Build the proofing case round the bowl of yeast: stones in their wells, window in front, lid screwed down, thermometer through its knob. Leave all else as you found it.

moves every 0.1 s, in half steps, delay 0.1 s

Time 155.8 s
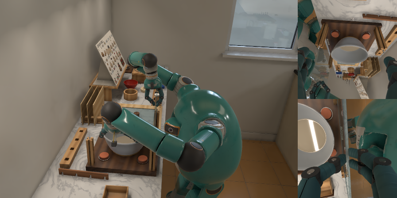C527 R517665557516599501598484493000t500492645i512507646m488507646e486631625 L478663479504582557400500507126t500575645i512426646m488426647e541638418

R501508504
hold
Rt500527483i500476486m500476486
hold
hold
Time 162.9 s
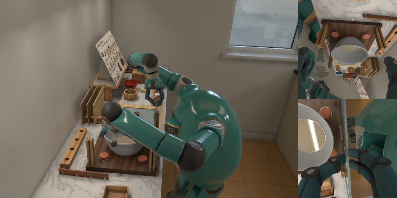C527 R518666558516599500598484492000t500491645i512507646m488507646e486632625 L478663479504582557400500507126t500575645i512426646m488426647e541639418

R501506504e504500514
hold
hold
hold
R500514502
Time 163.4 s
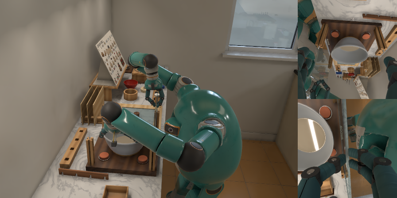C527 R518667558516599498598484492000t500491645i512507646m488507646e486632628 L478663479504582557400500507126t500575645i512426646m488426647e541639418

R502534502
R500550502498500502500
R500558502
R500566502500500502500
R502572502e490534503
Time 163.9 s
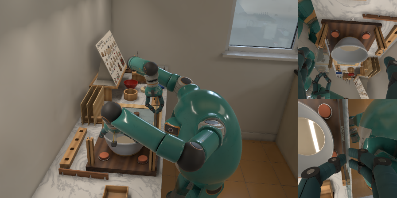C527 R518679559515599498599485493000t500491645i512507646m488507646e485638629 L478663479504582557400500507126t500575645i512426646m488426647e541638418

R502576500e490538503
R500576500e490542503
R500568500
R500556500
R500540500
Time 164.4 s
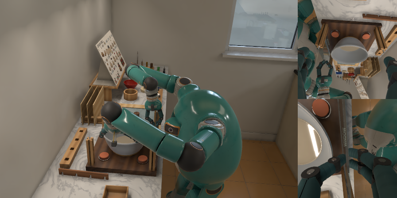C527 R518699559515599498599485493000t500491645i512507646m488507646e482648629 L478663479504582557400500507126t500575645i512426646m488426647e541638418

R500526500
R500512502
hold
hold
hold
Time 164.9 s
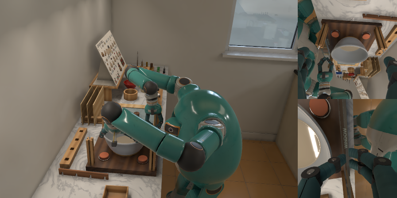C527 R518703559514599498599485493000t500492644i512507646m488507646e481653630 L478663479504582557400500507126t500575645i512426646m488426647e541638418

R500498500
Rt500527484m500476485
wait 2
R500502500t500524487i500480490m500479489
Rt500510495i500491496m500491496
Rt500499500i500501500m500501500
Rt500498500i500502500m500502500
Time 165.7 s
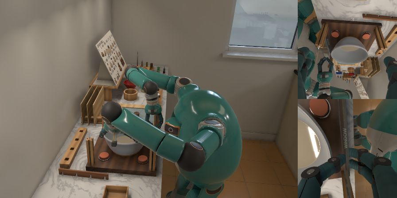C527 R518703559514599498599485493000t500491645i512507646m488508646e481652629 L478663479504582557400500507126t500575645i512426646m488426647e541638418

Rt500497500i500503500m500503500
Rt500496500i500503500m500503500
R500500500t500492500i500508500m500508500
hold
hold
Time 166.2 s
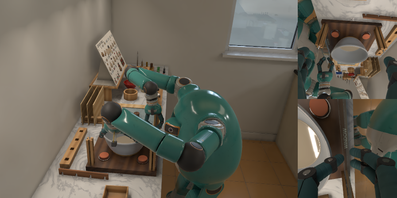C527 R518703559515599498599485493013t500484645i512514646m488514646e481653629 L478663479504582557400500507126t500575645i512426646m488426647e541638418

hold
hold
R500486500
R498468502500502500500
R488454514500516500500
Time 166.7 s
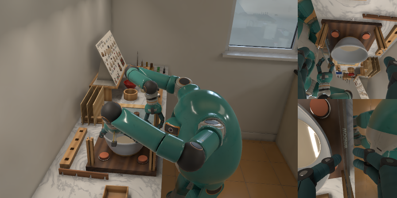C527 R518701559514599498599485492020t500481645i512517646m488518646e481652629 L478663479504582557400500507126t500575645i512426646m488426647e541638418

R474450530500536500500t500501501i500499501m500499501
R455460551498554498500t500503500i500498500m500499500
R438478570498564498500t500501500i500499500
R430492582498568498500m500499500
R428496584498570498500
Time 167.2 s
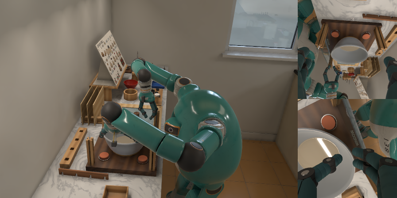C527 R507691571513599490586484452017t500482645i512516647m488517646e491646647 L478663479504582557400500507126t500575645i512426646m488426647e541638418

R426498584498570498500e590490587
R426500584500570500500e586486570
R426502584500570500500
R428502584498570500500
R426502584498570500500
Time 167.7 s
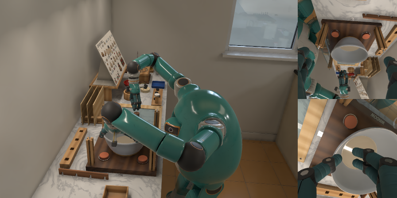C527 R486691593505598482539481410017t500482645i512516646m488516646e514644670 L478663479504582557400500507126t500575645i512426646m488426647e541638418

R426500584498570500500
R426500582498570500500
R426500582498570502500
R428500582498568502500
R428500582498570502500
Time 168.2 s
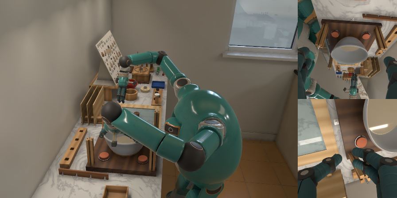C527 R465691615492598480476478405017t500482645i512516646m488516646e526643676 L478663479504582557400500507126t500575645i512426646m488426647e541638418

R428500582498570500500
R426500582498570502500
R426502582500570502500
R425502580500570502500
R425502580498570502500e472506488
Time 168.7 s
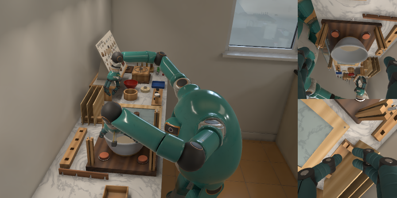C527 R445692637481597487423477440017t500482645i512516646m488516646e525645676 L478663479504582557400500507126t500575645i512426646m488426647e541638418

R427502580499570504500e467504485
R432504573501564504500
R441508564500556502500
R455510547500544502500
R470510529500530502500
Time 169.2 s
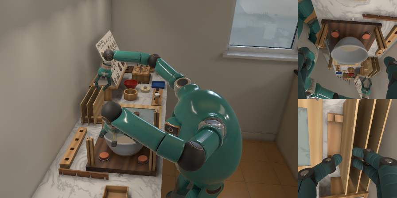C527 R426693657475597498403475493017t500482645i512516646m488516646e515648672 L478663479504582557400500507126t500575645i512426646m488426647e541638418

R484506513500516502500
R495502505500506502500
hold
hold
R498514498t500501500
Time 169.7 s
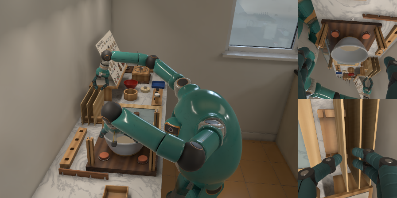C527 R423694660474597501404474504017t500482645i512516646m488516646e512649670 L478663479504582557400500507126t500575645i512426646m488426647e541638418

R494530501t500503499i500498499m500498499
R492542501t500499500i500500501m500501500
R492544501t500500501i500500501m500500501
R494540501m500500501
R498532500
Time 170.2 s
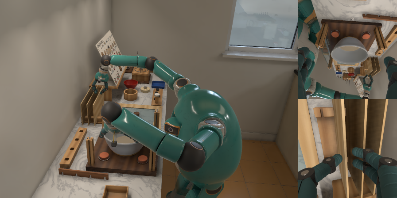C527 R422703660474597501404474504017t500482646i512516647m488517647e511652670 L478663479504582557400500507126t500575645i512426646m488426647e541638418

R500526500
R500520500i500500499
R500512500
hold
hold
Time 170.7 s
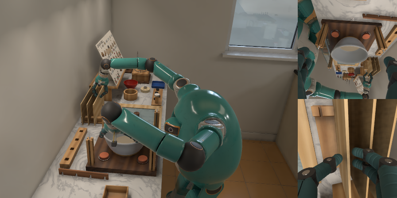C527 R421708660474597501404474504016t500483646i512516646m488516647e511654670 L478663479504582557400500507126t500575645i512426646m488426647e541638418

Rt500506499i500496500m500495499
Rm500494499
Rt500506500i500496501m500494500
Rt500505500i500495500m500495500
Rt500505500i500495500m500496500
Rt500501500i500494500m500499500
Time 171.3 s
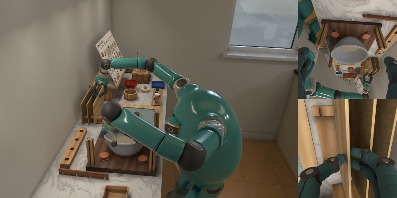C527 R421708660474597501404474504005t500489646i512512647m488510647e511654670 L478663479504582557400500507126t500575645i512426646m488426647e541638418

Rt500502499i500499499m500498499
Rt500513493i500491495m500490495
Rt500525486i500483491m500481491
Rt500531480i500476487m500476487
Rt500529481m500476487
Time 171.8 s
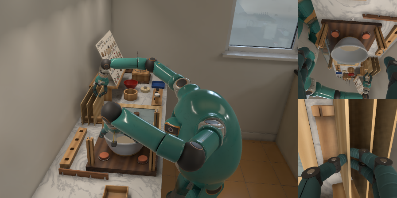C527 R421709660474597501404474504000t500492645i512509646m488509646e511654670 L478663479504582557400500507126t500575645i512426646m488426647e541638418

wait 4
R500498500
hold
hold
R500478500
R500456500
R500432500
R504418497500498500500e499470492
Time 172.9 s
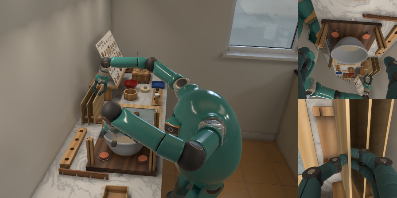C527 R421704660474597501404474504000t500493644i512509646m488509646e511653670 L478663479504582557400500507126t500575645i512426646m488426647e541638418

R519414489500490500500e508466499
R537420478500478498500e526470508
R552438472500470498500
R558450469500466498500
R562462466500464498500
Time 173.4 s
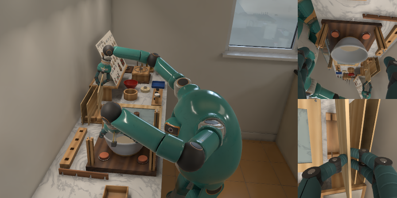C527 R428684656474597498404474490000t500493644i512509646m488508646e515645671 L478663479504582557400500507126t500575645i512426646m488426647e541639418

R561468464500464498500
R559470465500464498500
R557470465499464496500
R555470461497464496500
R554470459498462498500
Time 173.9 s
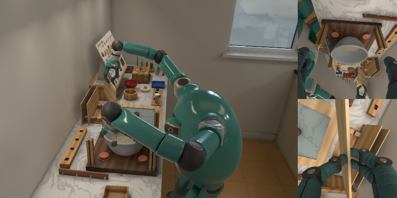C527 R445675647478597490412476459000t500493644i512509646m488508646e526641675 L478663479504582557400500507126t500575645i512426646m488426647e541638418

R552470458500464498500
R550470456500464498500
R545470451500464498500
R541470449500464498500
R539470448500464498500t500527483
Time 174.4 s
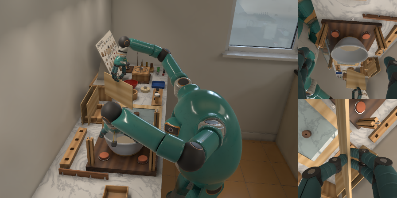C527 R459667635484597483431477432000t500493644i512509646m488508646e531639677 L478663479504582557400500507126t500575645i512426646m488426647e541638418

R538470446500464498500
R536470442501464496500
R533470440502464498500e473490484
R531472439500464498500
R531472437500464498500
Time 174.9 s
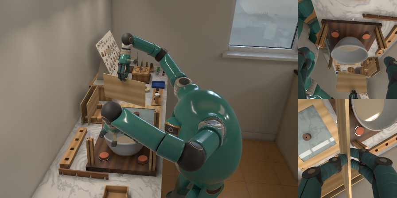C527 R470659620492598480457479412000t500493644i512509646m488508646e526637674 L478663479504582557400500507126t500575645i512426646m488426647e541638418

R531472437500464498500
R529474439500464498500
R526488445502468498500
R522504456502476498500
R511522476500486498500
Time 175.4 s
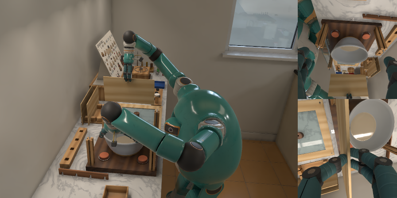C527 R478653604500598480488480403000t500493644i512509646m488508646e516635668 L478663479504582557400500507126t500575645i512426646m488426647e541638418

R503532493
R500524500
hold
hold
R500498500
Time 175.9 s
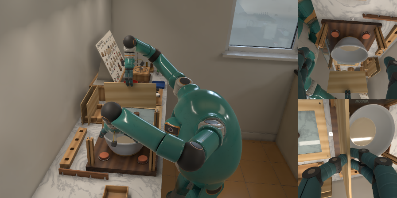C527 R480658601502598480494480402000t500493644i512509646m488508646e515637668 L478663479504582557400500507126t500575645i512426646m488426647e541638418

hold
R500504502
R500510500
R500512500
R500510500500502502500
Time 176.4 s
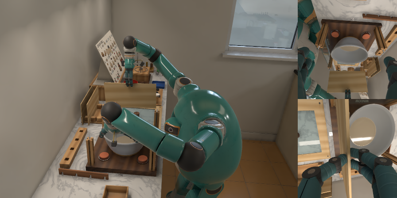C527 R480659601502598480494480402000t500493644i512509646m488508646e515637668 L478663479504582557400500507126t500575645i512426646m488426647e541638418

R498510500
R498510500500500500500
R500510500
R500508500500500498500
R498506500
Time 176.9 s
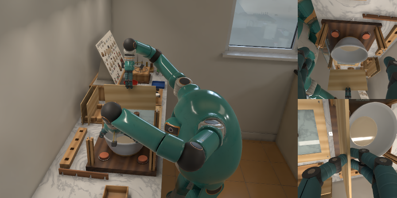C527 R480662601501598480493480402000t500493644i512509646m488508646e516638669 L478663479504582557400500507126t500575645i512426646m488426647e541638418

R496504501
R494504501
hold
R498502500500500502500
R502506500501500504500
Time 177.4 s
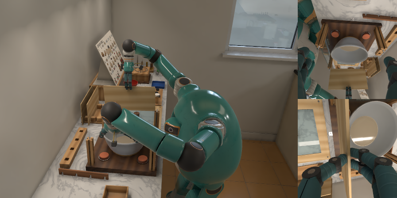C527 R479664601502598480493480402000t500493644i512509646m488508646e516639669 L478663479504582557400500507126t500575645i512426646m488426647e541638418

R506508499501500504500
R506508499501500504500
R506510499501500504500
R506510499i500476486m500475486
R506508499498500502500
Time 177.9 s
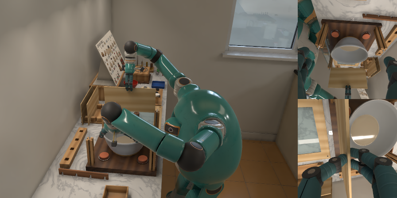C527 R480666601499598480494480402000t500493644i512509646m488508646e518639670 L478663479504582557400500507126t500575645i512426646m488426647e541638418

hold
R500500502500500502500
R500498500
hold
R500504500
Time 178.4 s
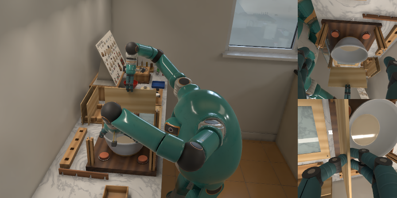C527 R480667601497598480494480402000t500493644i512508646m488508646e519639671 L478663479504582557400500507126t500575645i512426646m488426647e541638418

R502520500
R502538502
R503552504498500500500
R502562502
R502570502
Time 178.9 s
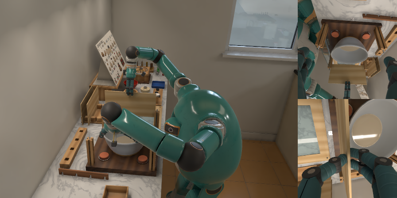C527 R481674601497598480494479402000t500493644i512508646m488508646e522640673 L478663479504582557400500507126t500575645i512426646m488426647e541638418

R500576502
R500578500e511508508
R500574500e507506505
R500562500
R500552500
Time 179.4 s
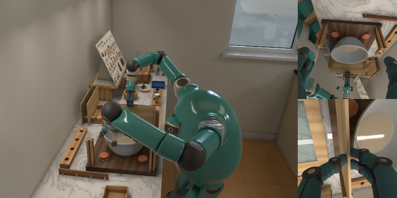C527 R481695601497598479494479402000t500493644i512508646m488508646e525643676 L478663479504582557400500507126t500575645i512426646m488426647e541638418

R500536500
R500522500
R500510500
hold
hold
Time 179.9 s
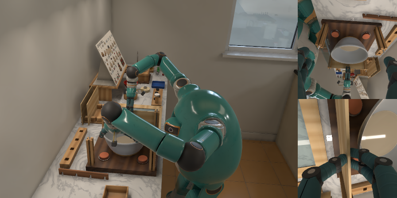C527 R481703601497598479494479402000t500493644i512508646m488508646e525645676 L478663479504582557400500507126t500575645i512426646m488426647e541638418

hold
R500500500500500500500
hold
hold
hold
R500500500
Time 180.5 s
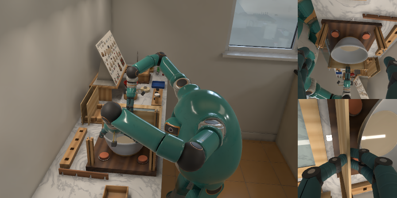C527 R481703601497598479494479402000t500493644i512508646m488508646e525645676 L478663479504582557400500507126t500575645i512426646m488426647e541638418

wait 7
Rt500524486i500479489m500477488
Rt500511495i500490496m500489496
Rt500499500i500501500m500501500
Rt500498500i500502500m500502500
Rt500498500i500503500m500503500
Rt500497500i500503500m500503500
Rt500492500i500507500m500507500
Rt500492500i500506500
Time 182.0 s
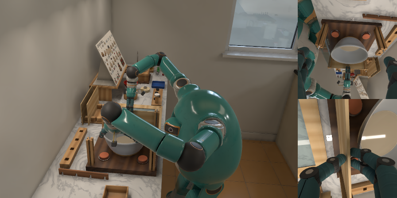C527 R481703601497598479494479402007t500488645i512512646m488512646e525645676 L478663479504582557400500507126t500575645i512426646m488426647e541638418

hold
hold
hold
R500488500
R500470502
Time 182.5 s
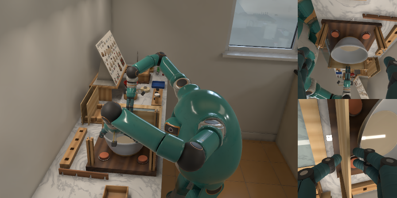C527 R481703601497598479494479402019t500481645i512517646m488518646e525645676 L478663479504582557400500507126t500575645i512426646m488426647e541638418

R486456514500514500500
R468448529500530500500t500501500i500499500m500499500
R443458551498544500500t500502500m500498500
R422476573498556500500t500500501i500500501m500499500 L500500500
R412492584498560502500t500502500i500498500m500498500
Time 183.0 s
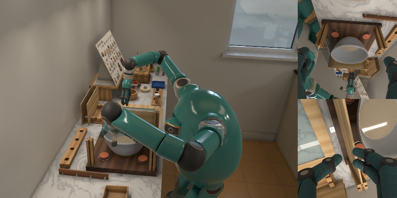C527 R471692609491597479470478407017t500482645i512517646m488517646e527643676 L478663479504582557400500507126t500575645i512426646m488426647e541638418

R408498585498560502500t500500501i500499500m500500501
R408500585498560502500t500501500m500501500
R407500583500560502500t500499500m500501500
R407500583500560502500
R406500583500560502500
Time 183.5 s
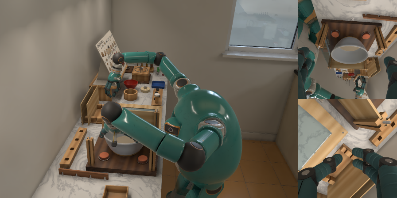C527 R446691632481597486425476438017t500482646i512516646m488517647e524645676 L478663479504582557400500507126t500575645i512426646m488426647e541638418

R406502583500560502500e454510477
R406504583501560504500
R413504576501556504500
R421508569500552502500
R437508552500542502500
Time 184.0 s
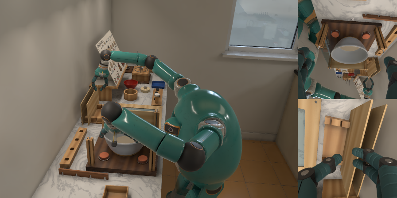C527 R421692654475597496404475486018t500482646i512516646m488517647e511649669 L478663479504582557400500507126t500575645i512426646m488426647e541638418

R457510535500528502500
R476508518501514504500
R493504505502506502500
hold
R500500498
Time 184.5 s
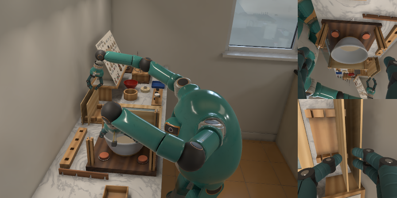C527 R413694661474597501403474504018t500482646i512516646m488517647e503651663 L478663479504582557400500507126t500575645i512426646m488426647e541638418

Rt500501500m500499500
R496510501
R494524499
R492538501
R490544502498500502500
